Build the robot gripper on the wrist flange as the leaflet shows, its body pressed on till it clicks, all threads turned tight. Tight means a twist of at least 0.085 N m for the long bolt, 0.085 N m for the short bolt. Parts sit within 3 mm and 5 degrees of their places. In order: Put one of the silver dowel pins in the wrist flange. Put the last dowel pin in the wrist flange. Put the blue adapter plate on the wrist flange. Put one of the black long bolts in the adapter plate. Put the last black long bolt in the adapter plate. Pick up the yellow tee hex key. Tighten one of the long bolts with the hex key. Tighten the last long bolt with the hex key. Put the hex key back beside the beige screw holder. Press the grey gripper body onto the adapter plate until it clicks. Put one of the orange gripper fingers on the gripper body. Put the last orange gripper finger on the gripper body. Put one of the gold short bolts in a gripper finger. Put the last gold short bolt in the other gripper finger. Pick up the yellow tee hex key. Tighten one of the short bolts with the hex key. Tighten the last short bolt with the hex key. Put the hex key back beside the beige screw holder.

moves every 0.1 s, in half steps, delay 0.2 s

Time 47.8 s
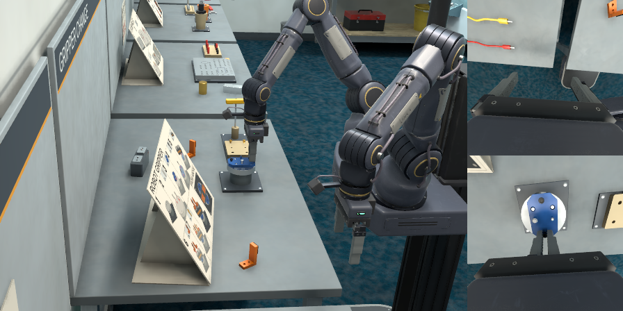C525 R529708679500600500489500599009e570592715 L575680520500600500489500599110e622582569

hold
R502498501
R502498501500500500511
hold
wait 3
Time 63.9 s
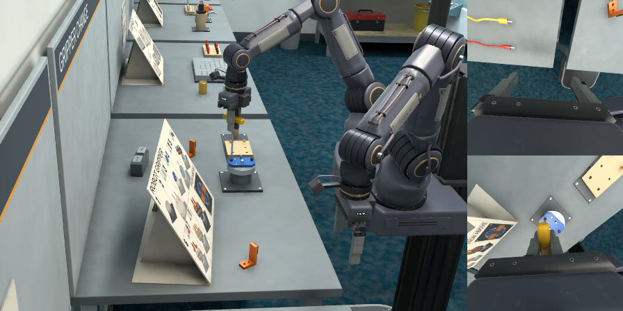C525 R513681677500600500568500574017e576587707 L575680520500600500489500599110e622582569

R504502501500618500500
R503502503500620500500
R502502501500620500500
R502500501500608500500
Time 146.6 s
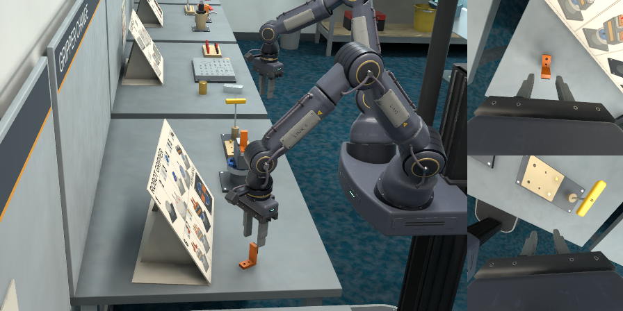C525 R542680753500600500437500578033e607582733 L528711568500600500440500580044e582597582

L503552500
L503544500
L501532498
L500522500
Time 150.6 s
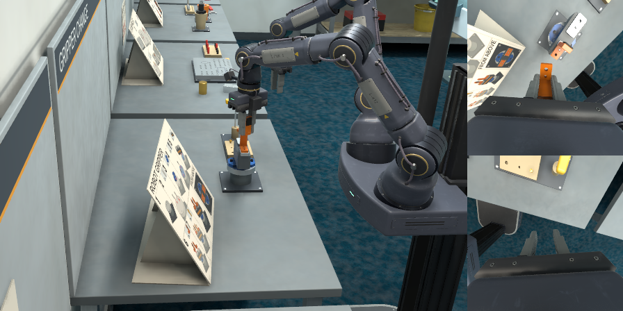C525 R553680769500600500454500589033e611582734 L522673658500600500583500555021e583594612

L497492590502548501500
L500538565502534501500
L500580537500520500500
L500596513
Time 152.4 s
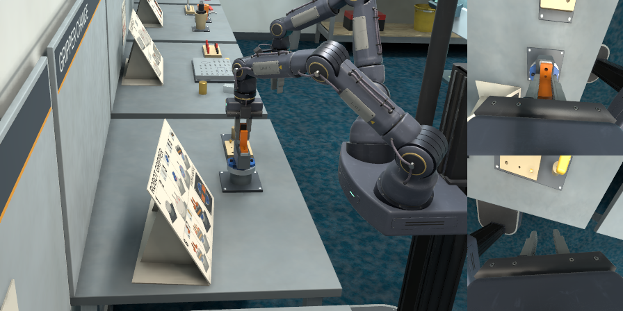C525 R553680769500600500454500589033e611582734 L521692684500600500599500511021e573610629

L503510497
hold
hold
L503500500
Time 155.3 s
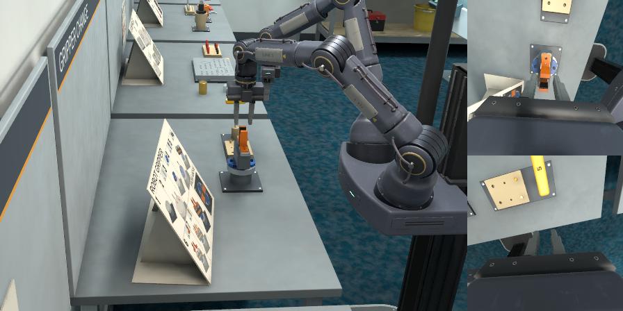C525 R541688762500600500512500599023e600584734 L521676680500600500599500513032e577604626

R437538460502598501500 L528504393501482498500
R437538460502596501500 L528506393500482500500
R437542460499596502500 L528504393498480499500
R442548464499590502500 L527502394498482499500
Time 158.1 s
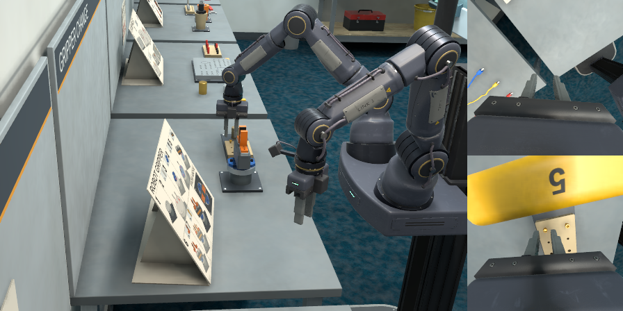C525 R512717744500600500600500497023e563604720 L555680547500600501559499581032e619583569

hold
L502500504
hold
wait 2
R503512500
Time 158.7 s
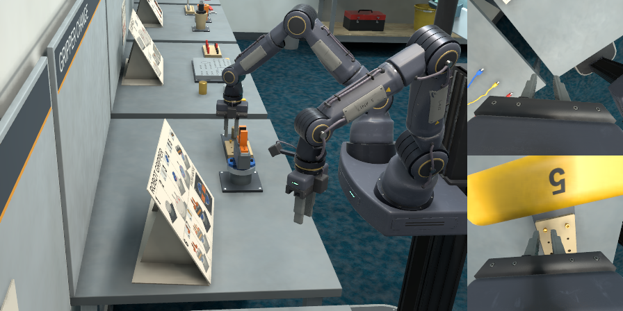C525 R512717744500600500600500497023e563604720 L555680548500600501559499581032e619583570

R503522500
R502526501
R502520501
R503510500
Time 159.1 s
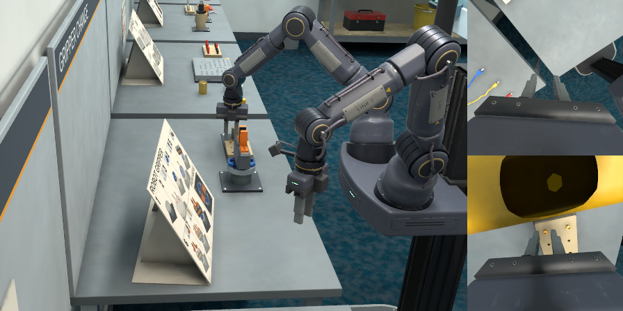C525 R512720744500600500600500497023e562605721 L555680548500600501559499581032e619583570

hold
hold
R502498501502500501478
hold
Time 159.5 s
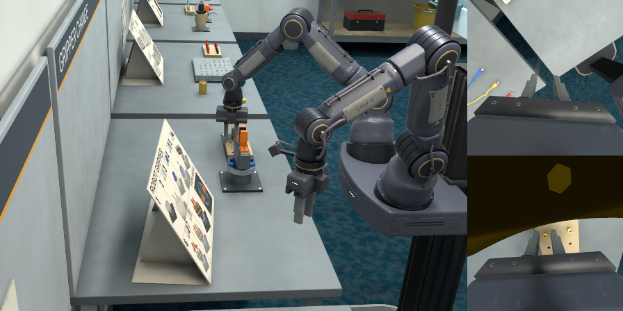C525 R513723744500600500600500497023e561607721 L555680548500600501559499581032e619583570

R502498501500500500500
hold
hold
hold
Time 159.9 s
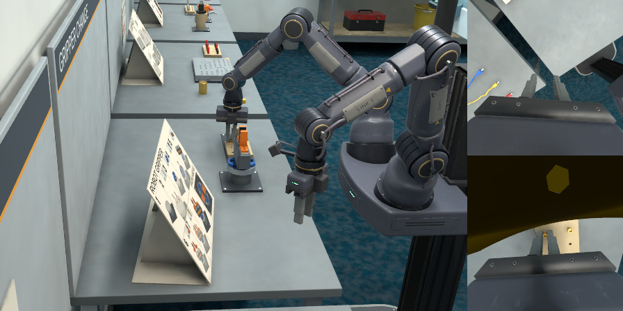C525 R512722745500600500600500497009e561607721 L555680548500600501559499581032e619583570

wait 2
R501478498
R502456494
R505434475
R508422454500498500500
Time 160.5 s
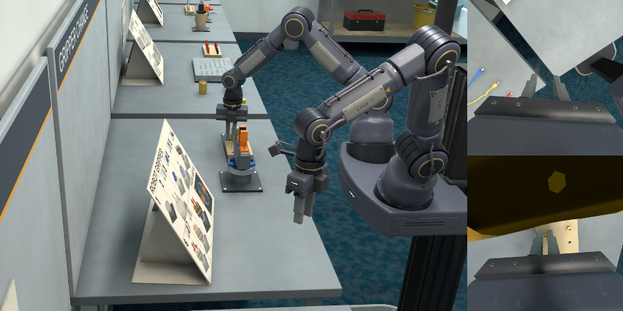C525 R512720744500600500600500497009e562606721 L555680548500600501559499581032e619583570

R510426432500496500500
R513432417500496500500
R514434409500496497500
R513436411500496497500
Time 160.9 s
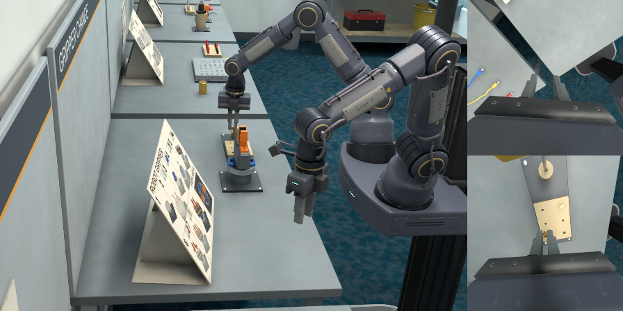C525 R514704733499600500600501499009e570596715 L555680548500600501559499581032e619583570

R511438413500496500500
R513438414500496500500
R514436412498494499500
R513436411498494499500
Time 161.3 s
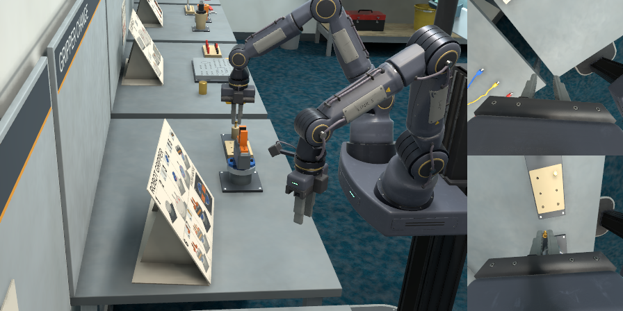C525 R517690713500600501600500502009e580588707 L555680548500600501559499581032e619583570

R511436413500496500500
R511436410500496500500
R514436409500496500500
R514438412500496500500
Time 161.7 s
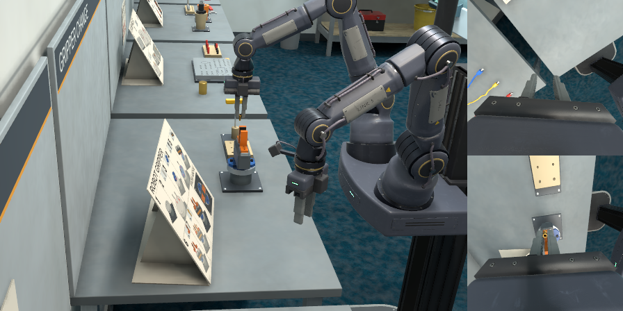C525 R519676694500600501600500506009e588583702 L555680548500600501559499581032e619583570

R512448408498494499500
R511468410498494499500
R510520432
R507572461
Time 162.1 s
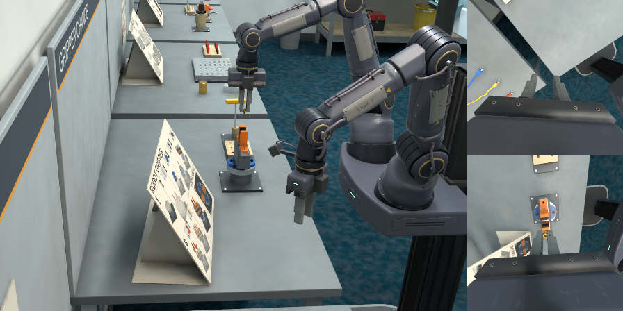C525 R522665674500600500600500510009e593581696 L555680548500600501559499581032e619583570

R504598483
R503594497
R503572503499498502500
R502544504
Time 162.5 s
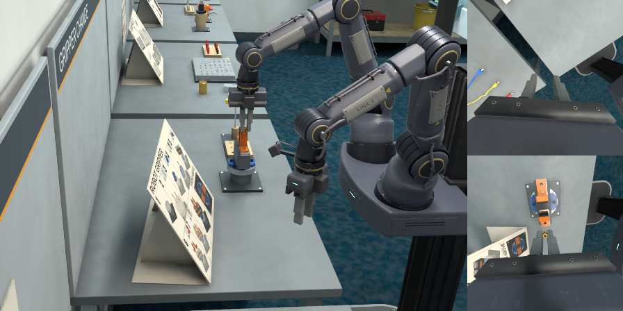C525 R523680666501600500599499511009e589584689 L555680548500600501559499581032e619583569

R503522503
hold
hold
hold
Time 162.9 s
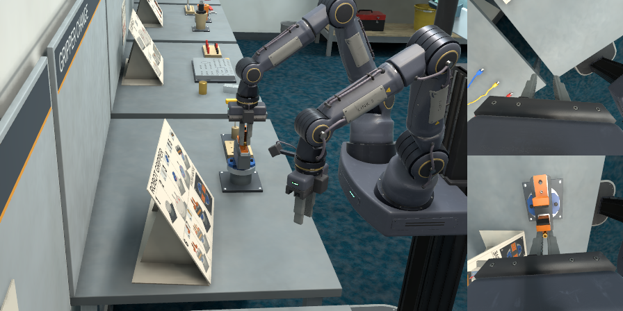C525 R523688666500600500599500511009e585586686 L555680548500600501559499581032e619583570

hold
hold
R502498504
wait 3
R500500503
R500502503
R502506501
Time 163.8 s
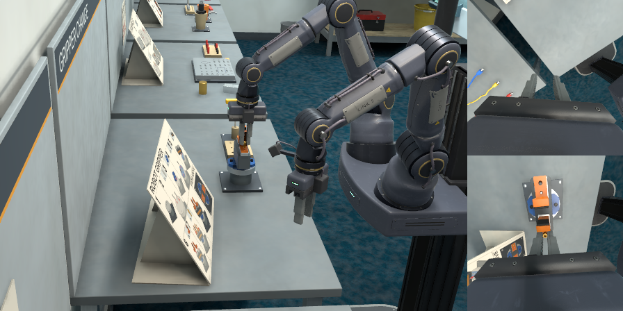C525 R523688666500600500599500511009e585586687 L555680548500600501559499581032e619583570

R503508503
R503508503
R502508501
R502508501
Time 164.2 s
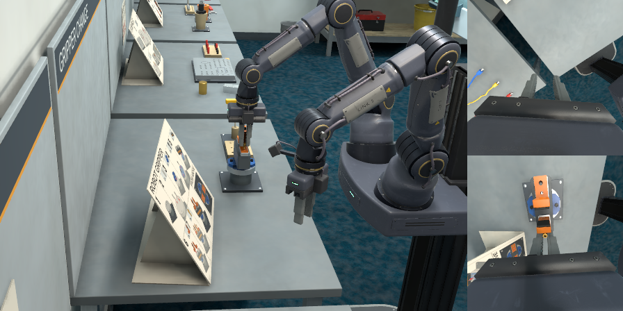C525 R522690666500600500599500511009e584586686 L555680548500600501559499581032e619583570

R502508501
R503508503
R503506503
R502504501
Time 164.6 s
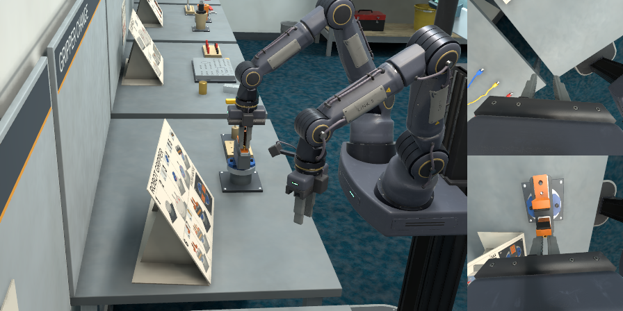C525 R522692666500600500599500511009e583587686 L555680548500600501559499581032e619583570

hold
hold
R502498501
R502498501500500500511
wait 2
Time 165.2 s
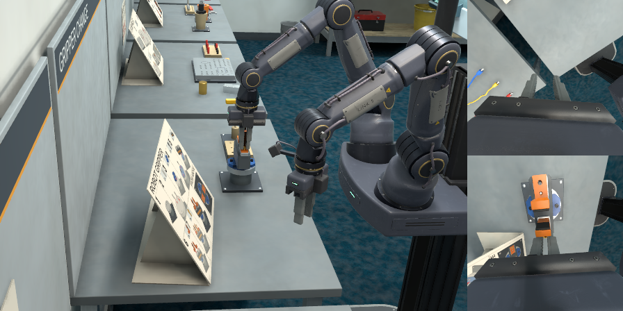C525 R523692666500600500599500511009e583587686 L555681548500600501559499581032e619583569

hold
hold
hold
R503478503
R503454503
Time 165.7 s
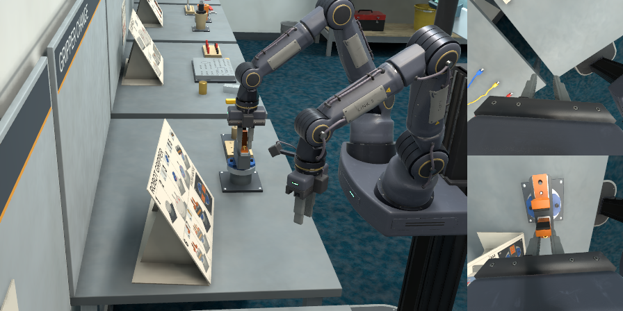C525 R523692666500600500599500511020e583587686 L555680548500600501559499581032e619583570

R502426501
R500406503
R502396510
R505404522500502500503
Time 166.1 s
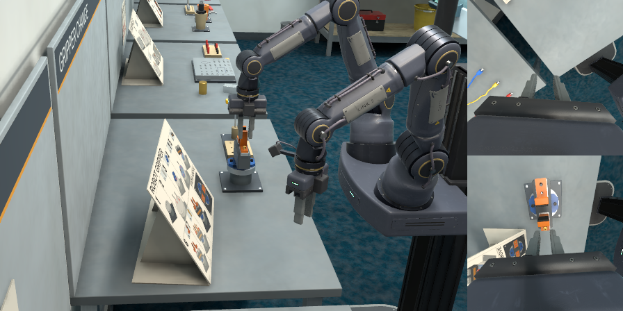C525 R523680666500600500599500511020e587585688 L555680548500600501559499581032e619583570

R504446554500504500500
R505496583500504500500
R504534598500504500500
R505554596500504500500
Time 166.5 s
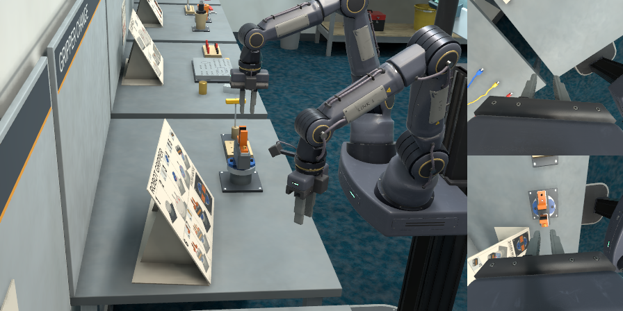C525 R523665674500600500600500510022e594580695 L555680547500600501559499581032e619583569

R506560592500506500500
R506562592
R506562592500504500500
R506562592500504500500
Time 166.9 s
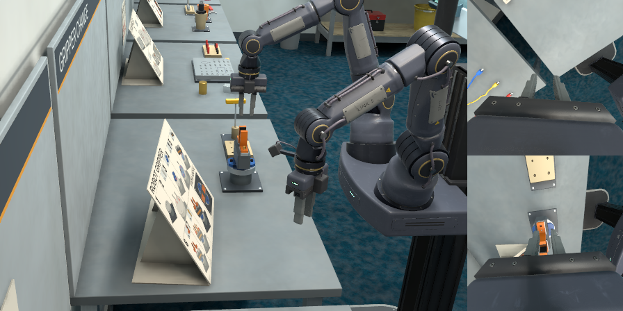C525 R523676694500600500600500506023e593581703 L555680548500600501559499581032e619583569

R506562592500506500500
R506560592
R506558589502504501500
R506560589502506501500
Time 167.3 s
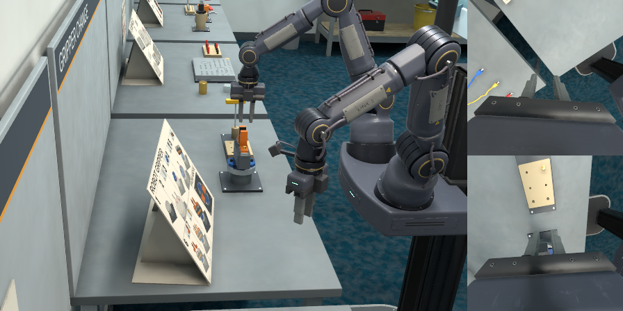C525 R524690714500600499600500503023e587583708 L555680548500600501559499581032e619583570

R506560589
R504560588500504500500
R505562583500504500500
R504560572500504500500
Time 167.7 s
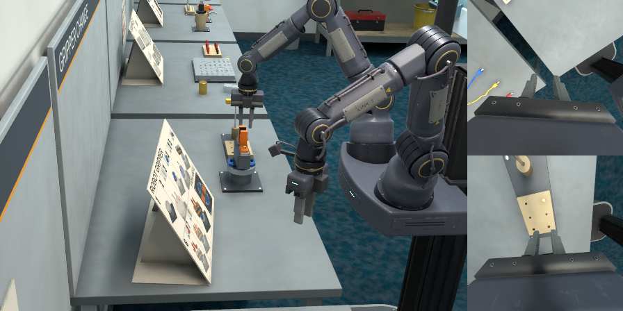C525 R525703733500600500600500500023e579589715 L555680548500600501559499581032e619583570

R503550542
R503538518
R502520504
hold
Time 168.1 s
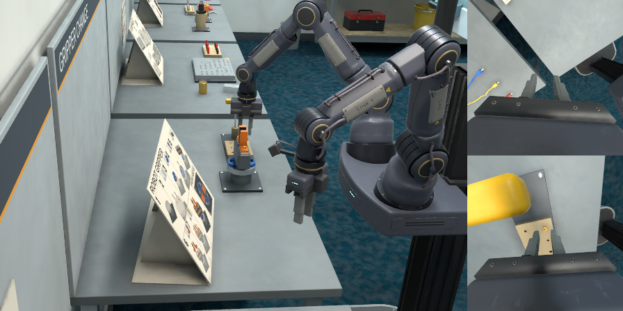C525 R525716746501600499600499497023e571597722 L555680548500600501559499581032e619583570

hold
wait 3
R503498497
hold
hold
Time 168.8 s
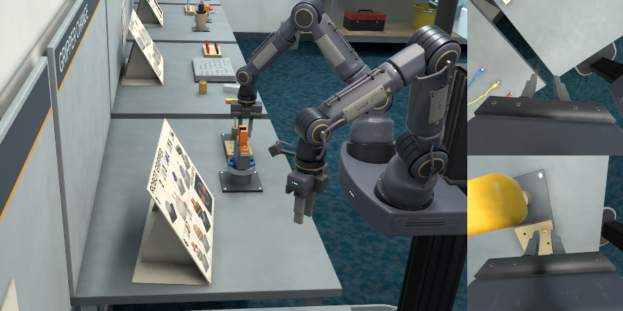C525 R525717746500600500600500497023e569598723 L555680548500600501559499581032e619583570

hold
R502510501
R502522501
R500524500
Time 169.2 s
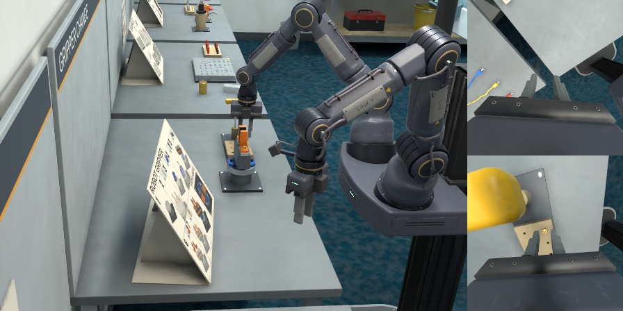C525 R525717746500600500600500497023e569598722 L555680548500600501559499581032e619583570

R500518500
R501510498
R503502500
hold
